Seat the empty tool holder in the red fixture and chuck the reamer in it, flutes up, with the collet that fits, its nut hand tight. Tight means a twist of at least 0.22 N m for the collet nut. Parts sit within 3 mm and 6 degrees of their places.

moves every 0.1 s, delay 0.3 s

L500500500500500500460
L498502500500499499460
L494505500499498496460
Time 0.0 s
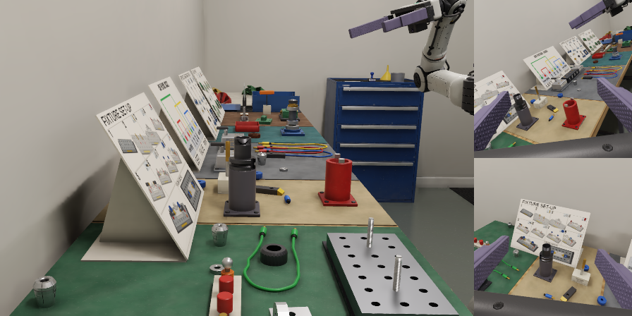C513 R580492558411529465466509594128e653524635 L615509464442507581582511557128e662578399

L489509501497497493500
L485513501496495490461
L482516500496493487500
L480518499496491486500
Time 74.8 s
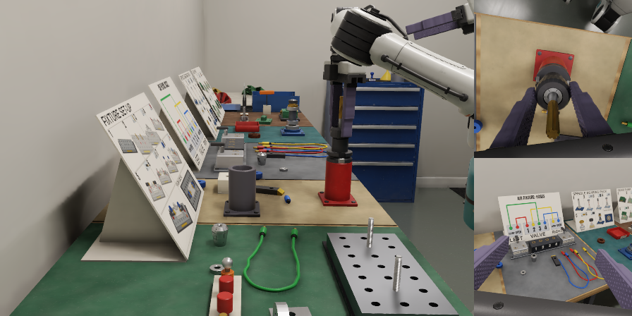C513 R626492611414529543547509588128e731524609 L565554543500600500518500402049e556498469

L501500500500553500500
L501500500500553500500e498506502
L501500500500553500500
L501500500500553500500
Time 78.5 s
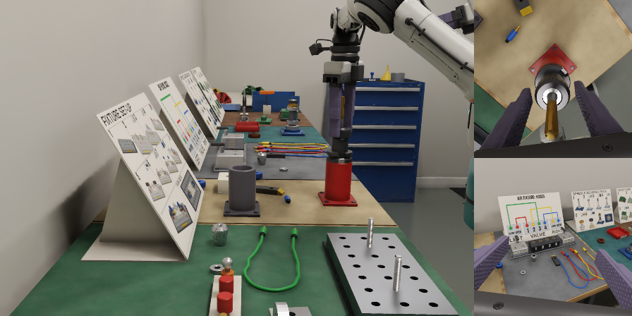C513 R626492611414529543547509588128e731524609 L565555543501600500550500587063e566483468

L500499500500447500500
L500500500499447500500
L500500500499447500500
L500500500500451500500
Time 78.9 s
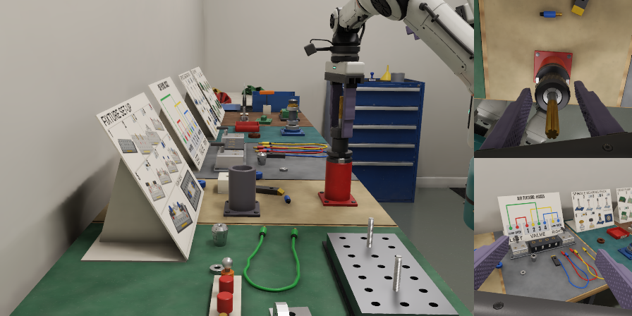C513 R626492611414529543547509588128e731524609 L565555543501600500470500595063e571477469

L500499500500470500500
hold
L500500500500499500500
L500500500500500500460
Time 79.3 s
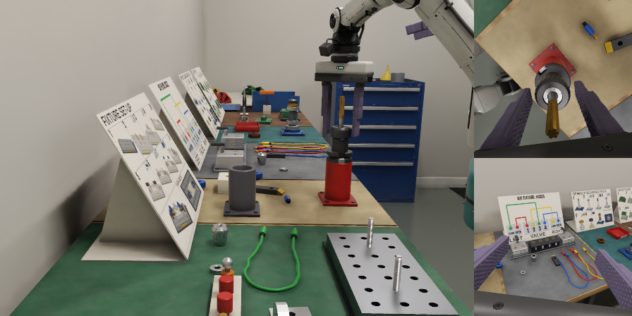C513 R626492611414529543547509588128e731524609 L565554543500600500413500549063e578472470

L500500500500501500460
L500500500500501500460
L500500500500500500460
L500500500500500500490
L500500500500500500490
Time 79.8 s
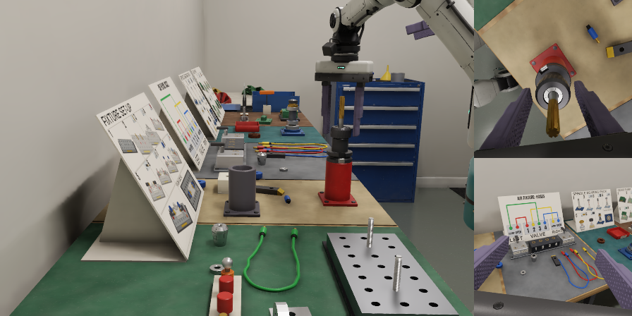C513 R626492611414529543547509588128e731524609 L565554543501600500411501547057e578472471

L500500500500504500490
L500500500500523500500e495503498
L500500500500543500500
L500500500501551500500
L500500500501553500500
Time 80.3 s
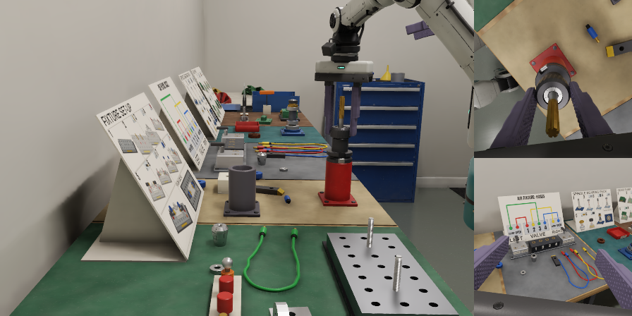C513 R626492611414529543547509588128e731524609 L565554543501600500413501549049e578472471

L499500500501553500500
L499500500501553500500
L499500501501553500500e488512498
L499500501501553500500
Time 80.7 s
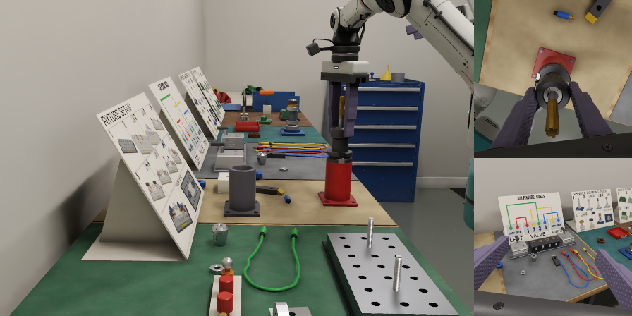C513 R626492611414529543547509588128e731524609 L565554543500600500468500595049e572477469

L499500501501553499500
L499500501501553499500
L500500501501553499500e491511499
L500500501501553499500
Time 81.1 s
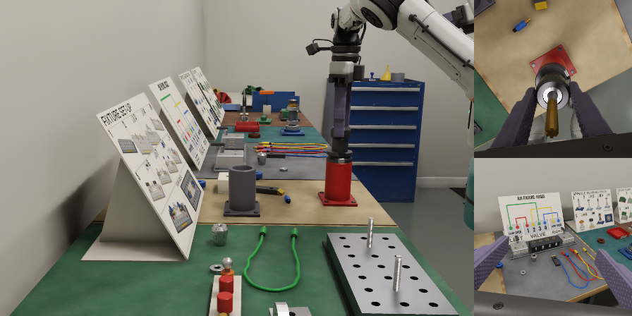C513 R626492611414529543547509588128e731524609 L565555543500600499548500588049e566482468

L500500502501553499500
L500500502501553499500
L501500502501553499500
L501500501500553499500
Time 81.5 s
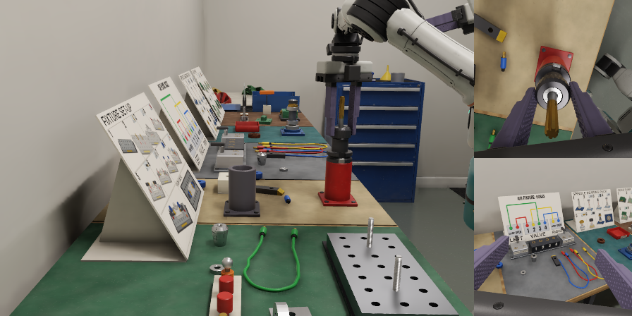C513 R626492611414529543547509588128e731524609 L565555543500600500597500525049e562488468

L501500501500553499500e495510502
L501500501500553499500
L501500501500554499500
L502500501500554499500
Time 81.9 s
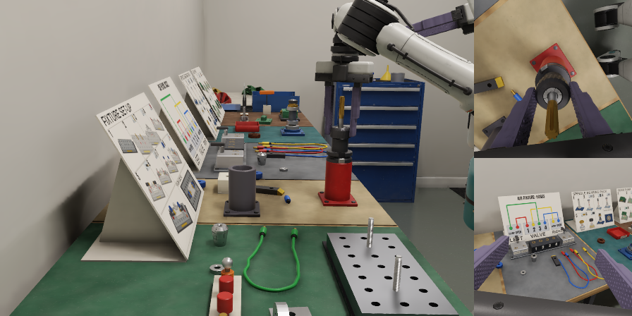C513 R626492611414529543547509588128e731524609 L565555543499600500584500446049e558494468

L502500501500553499500e497508503
L502500501500553499500
L502500500500553499500
L502500500500553499500
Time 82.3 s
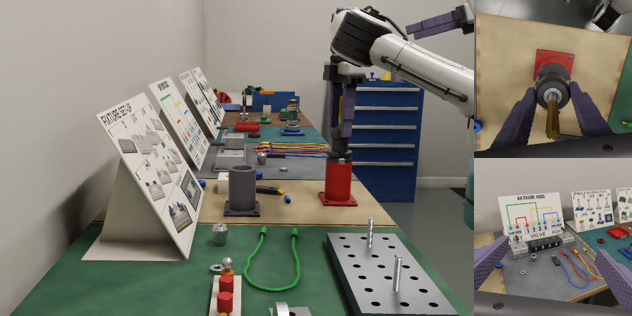C513 R626492611414529543547509588128e731524609 L565555543500600500518500402049e556499469

L502500500500554499500
L502500500500554500500
L501500500500553500500e499505503
L501500499500549500500
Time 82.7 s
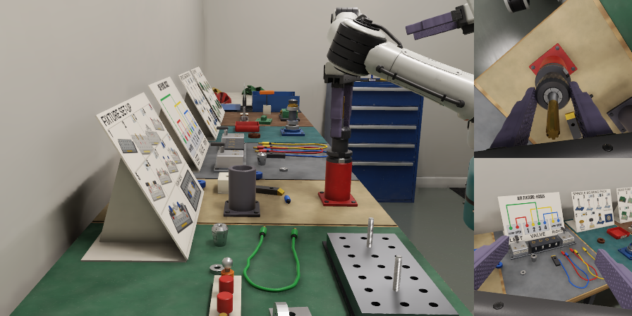C513 R626492611414529543547509588128e731524609 L565555543500600501440500420049e554503470

L501500499500531500500
hold
hold
hold
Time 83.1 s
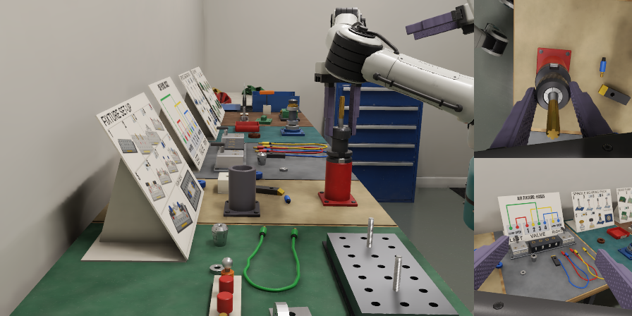C513 R626492611414529543547509588128e731524609 L565555543500600500401500487049e554506471

L501500499500500500514
hold
hold
hold
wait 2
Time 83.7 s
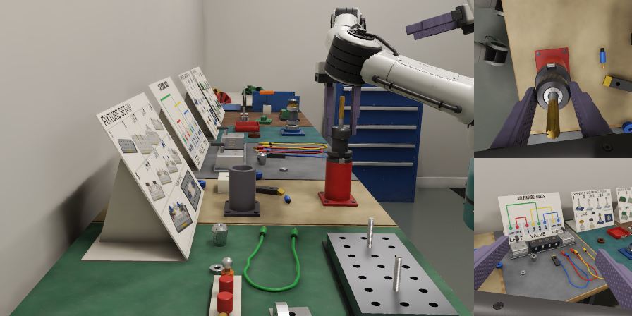C513 R626492611414529543547509588128e731524609 L565555543500600500400500496049e553507471

L499500500500487500500
L500500500500466500500
L500500500499452500500
L500500500499447500500
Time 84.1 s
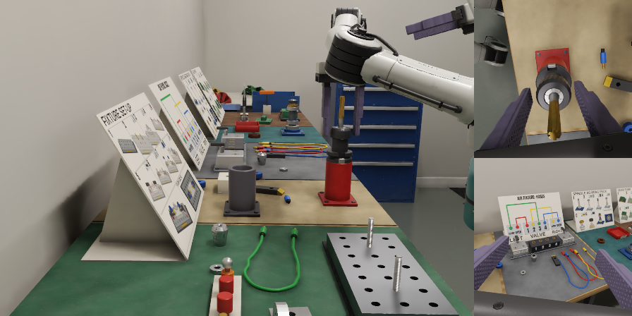C513 R626492611414529543547509588128e731524609 L565555543500600500400500494063e553506471

L500500500500447500500e503490497
L500500500500447500500
L500500500500447499500
L500500501500447500500
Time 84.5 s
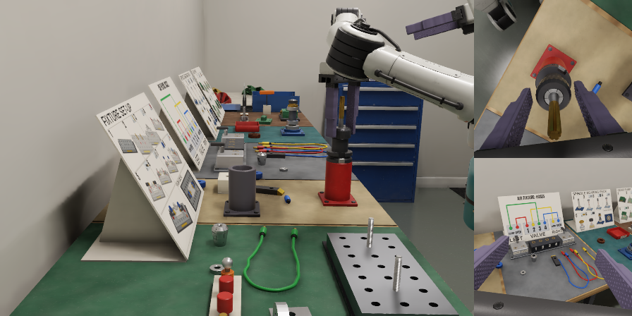C513 R626492611414529543547509588128e731524609 L565555543500600500430500429063e554504471

L500500500500447500500e504489497
L500500500500447500500
L500500500500447500500
L500500500500447500500
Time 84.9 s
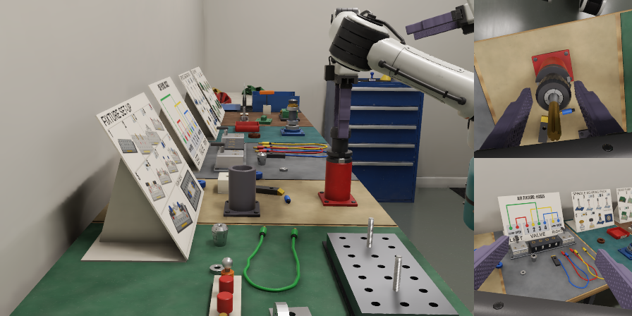C513 R626492611414529543547509588128e731524609 L565555543500600500505500400063e556500470

L500500500500447500500e505488497
L500500500500447500500
L500500500500447500500
L500500500500447500500
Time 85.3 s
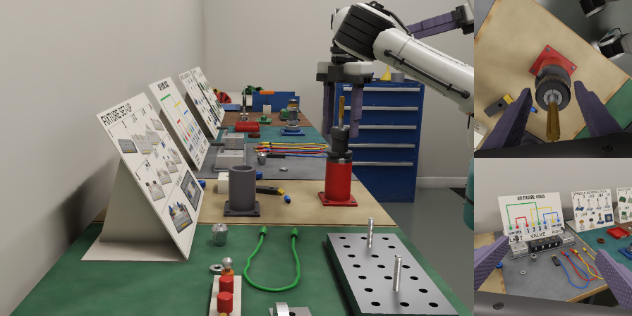C513 R626492611414529543547509588128e731524609 L565555543500600500576500436063e558496469

L500499500500459500500e507489498
L500500500500481500500
L500500500
hold
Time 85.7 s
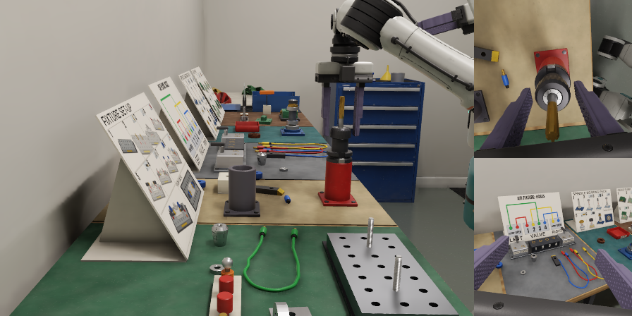C513 R626492611414529543547509588128e731524609 L565555543500600500600500502063e560491468

L500500500500501500460
L500500500500501500460
L500500500500500500460
L500500500500500500460
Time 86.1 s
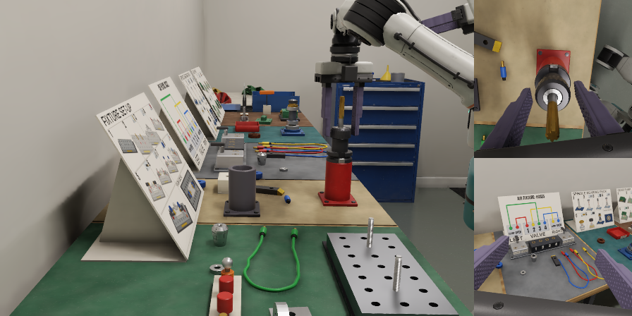C513 R626492611414529543547509588128e731524609 L565555543501600500598500519063e561489468

L501500500500500500490
L500500500500500500490
L500500500500511500490
L500500500501531500500
L501500500501544500500
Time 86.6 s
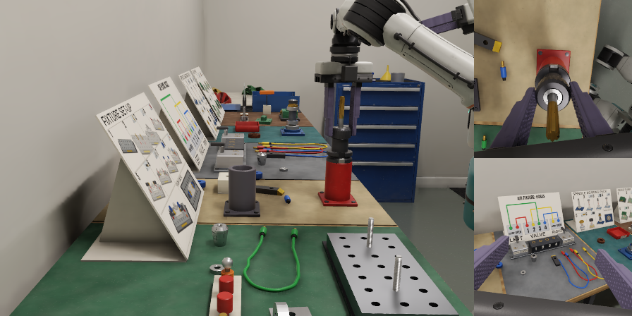C513 R626492611414529543547509588128e731524609 L565555543500600500598500519049e561489468

L500500500500547500500
L500500500500547500500e495509501
L500500500500548500500
L500500500500548500500
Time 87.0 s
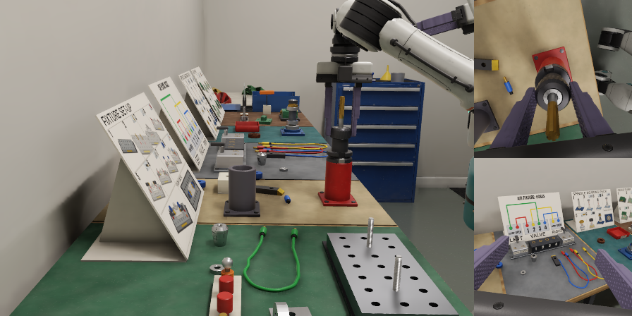C513 R626492611414529543547509588128e731524609 L565555543500600500598500478049e559492468

L500500500501547500500
L500500500501547500500
L500500500500548500500e497507501
L500500500500548500500
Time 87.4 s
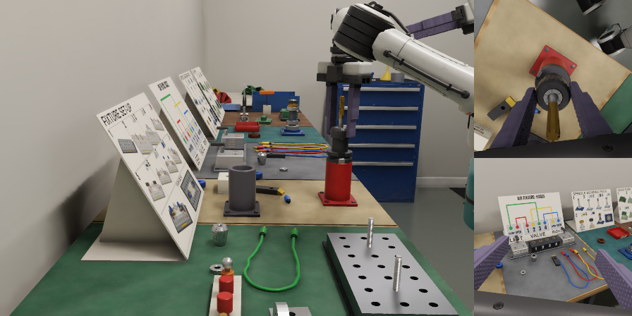C513 R626492611414529543547509588128e731524609 L565555543500600500557500418049e557496469

L500500500501548500500
L500500500501548500500
L500500500500548500500
L500500500500537500500
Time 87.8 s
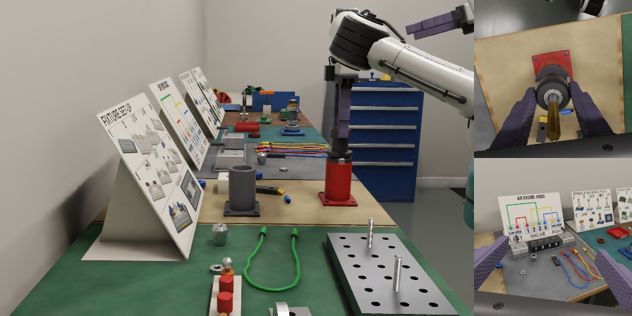C513 R626492611414529543547509588128e731524609 L565555543500600500488500401049e555500470

L500500501500518500500
L501500500500507500500
hold
hold
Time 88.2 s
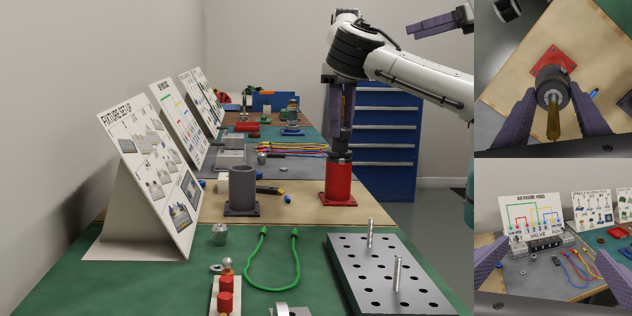C513 R626492611414529543547509588128e731524609 L565555543500600500430500428050e554504471

L500500500500502499536
hold
hold
hold
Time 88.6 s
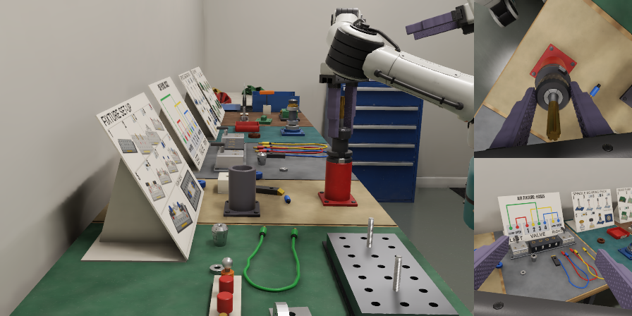C513 R626492611414529543547509588128e731524609 L565555543500600500427500431049e554504471

hold
hold
L500496500
L500488500
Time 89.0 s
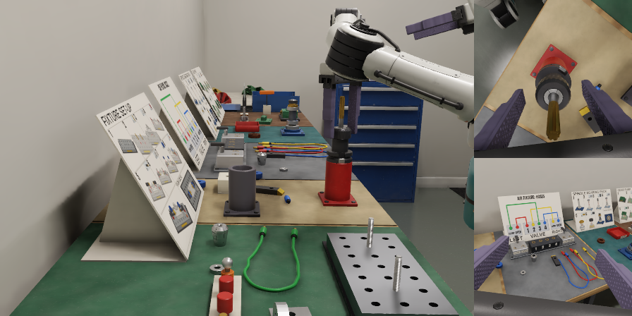C513 R626492611414529543547509588128e731524609 L565555543501600500426501433085e554504471

L501478500e508481499
L501468498e513471498
L502459497e516468497
L503454495e521463496
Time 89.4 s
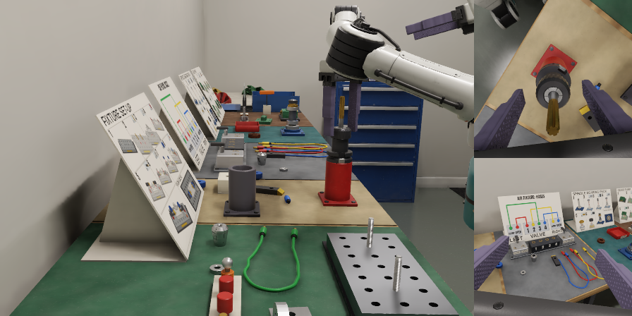C513 R626492611414529543547509588128e731524609 L565553543501600500426501433085e554503471

L506457489503500502500e518465485
L511464481507500505500e508475468
L514474475510500506500e501485458
L514483475511500506500e499491455
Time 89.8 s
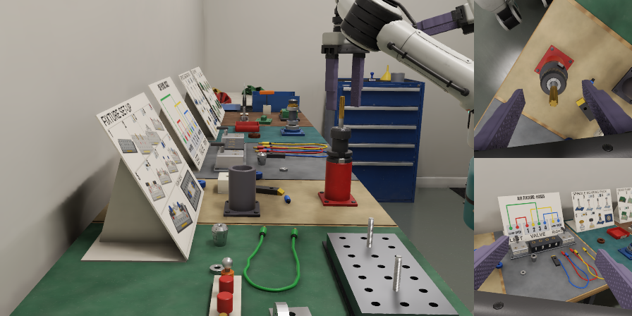C513 R626492611414529543547509588128e731524609 L566535542501600500426501433085e562489470

L512489479510500505500
L509493485507500504500
L505497492503500502500
L502499497
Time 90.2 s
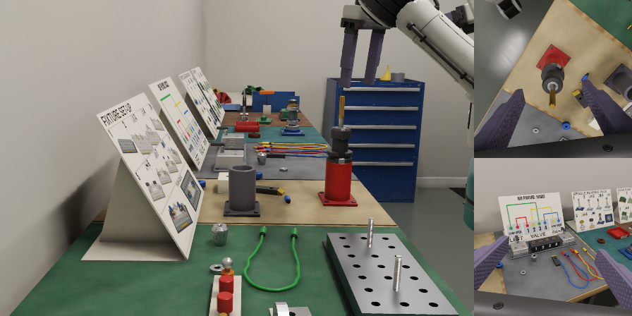C513 R626492611414529543547509588128e731524609 L572523532492599514426504433085e564481453

hold
hold
hold
hold
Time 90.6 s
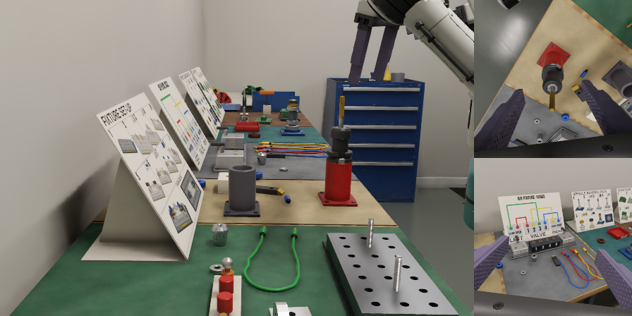C513 R626492611414529543547509588128e731524609 L574521528488597521426505433085e564480445

hold
hold
hold
hold
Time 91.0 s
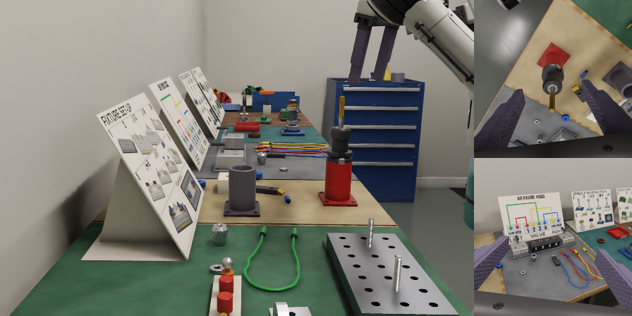C513 R626492611414529543547509588128e731524609 L574521528488597521426505433085e564480445

hold
hold
hold
hold
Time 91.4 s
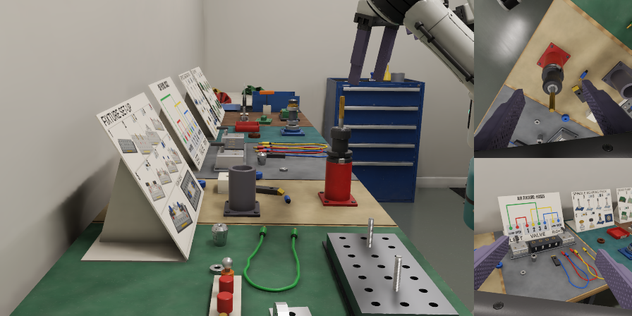C513 R626492611414529543547509588128e731524609 L574521528488597520426505433085e564480445

done
